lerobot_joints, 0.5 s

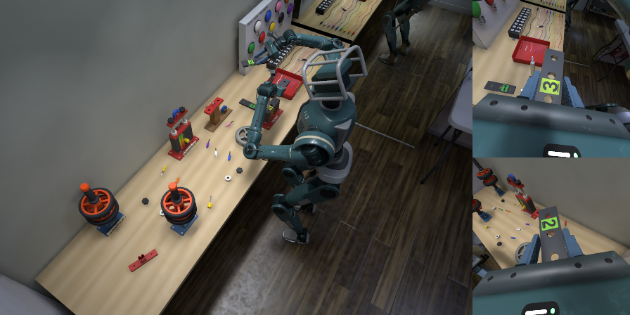R joints 108 88 -82 121 -79 55 3, 463 -298 379, 71 45 -55, 54 -84 1, 44. L joints 61 -2 -54 106 78 -74 169, 304 -205 303, -20 -82 -54, -97 24 -1, 44. Torso joints 371. Base. Camera 80 1146 1521, 20 -55 -81, -95 -32 -1
{"right_j1.pos": 108.3, "right_j2.pos": 87.8, "right_j3.pos": -82.4, "right_j4.pos": 120.9, "right_j5.pos": -79.1, "right_j6.pos": 54.8, "right_j7.pos": 3.1, "right_grip.pos": 40, "left_j1.pos": 61.4, "left_j2.pos": -2.4, "left_j3.pos": -54.0, "left_j4.pos": 106.2, "left_j5.pos": 77.7, "left_j6.pos": -73.9, "left_j7.pos": 168.7, "left_grip.pos": 40, "t1.pos": 370.7, "forward.pos": 0.0, "left.pos": 0.0, "turn_left.pos": 0.0}

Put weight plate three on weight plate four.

{"right_j1.pos": 108.3, "right_j2.pos": 87.9, "right_j3.pos": -82.3, "right_j4.pos": 121.2, "right_j5.pos": -79.1, "right_j6.pos": 54.7, "right_j7.pos": 3.2, "right_grip.pos": 31, "left_j1.pos": 61.7, "left_j2.pos": -5.8, "left_j3.pos": -54.0, "left_j4.pos": 93.3, "left_j5.pos": 79.3, "left_j6.pos": -71.6, "left_j7.pos": 158.5, "left_grip.pos": 31, "t1.pos": 371.0, "forward.pos": 0.1, "left.pos": 0.2, "turn_left.pos": 0.0}
